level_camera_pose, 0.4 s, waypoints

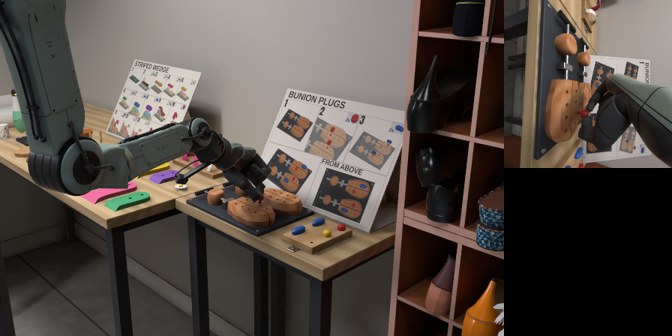R 24 529 1339, 67 73 -10, 16 0 99, 4, tips 22 38 129, 25 68 130, 8 53 80, -13 50 72. Camera 597, 0 32 95, 100 1 0
R506632585567573490516500599004t500500500i500500500m500500500r500500500

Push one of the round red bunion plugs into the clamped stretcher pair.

R506633585570571490515498599000t500503499i500497499
